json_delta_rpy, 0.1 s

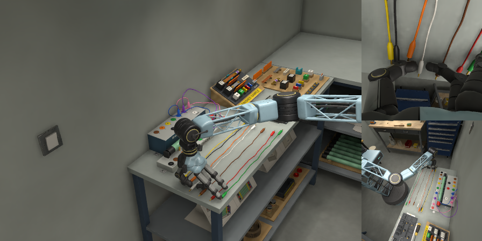R 788 270 5, -5 -1 -100, -100 -4 5, 18, tips 0 -22 158, 30 125 157, 0 19 160, -30 125 157. Base. Camera 141 1331 1099, 46 -71 -52, -86 -51 -7

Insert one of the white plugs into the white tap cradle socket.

{}
